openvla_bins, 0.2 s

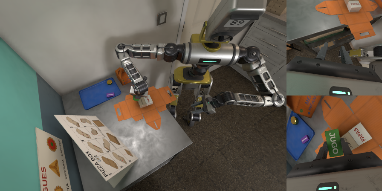R -46 -6 906, -18 18 97, 97 19 14, 41. L 331 88 852, -69 35 63, 8 -83 55, 40. Base. Camera 1696, -4 -56 -83

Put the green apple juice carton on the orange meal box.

161 130 129 147 122 72 83 128 128 128 128 128 128 92 128 128 128
